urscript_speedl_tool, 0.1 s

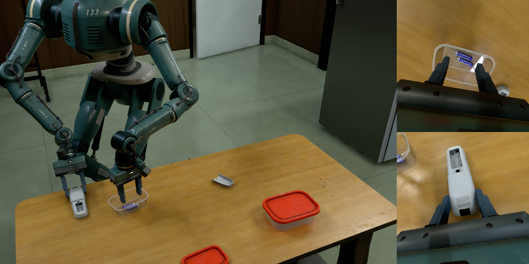R -451 868 1102, 27 70 -65, -92 0 -38, 49. L -239 827 1028, 1 100 1, -76 1 -65, 52. Base. Camera 1385, -1 50 87, 100 2 0

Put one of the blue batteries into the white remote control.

speedl(in_tool([0.000, 0.000, 0.000, 0.00, 0.00, 0.00]), a=5) # right
rq_move(165) # right
speedl(in_tool([-0.003, 0.004, 0.069, -0.07, 0.01, -0.08]), a=5) # left
rq_move(134) # left
set_base([0.000, 0.000, 0.00])
